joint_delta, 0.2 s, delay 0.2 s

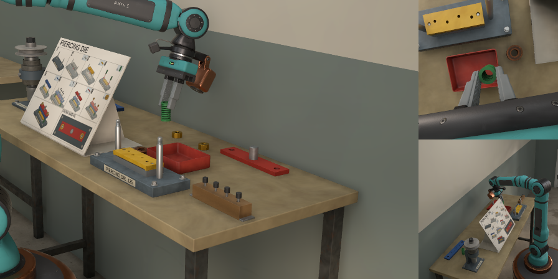R joints 32 -3 107 -9 94 -27, 457 -290 157, -33 3 -94, 8 100 1, 26. Base. Camera -795 -1626 590, 70 66 -28, 69 -72 3

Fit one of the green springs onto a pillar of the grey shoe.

R619489482465512398474 B500500500
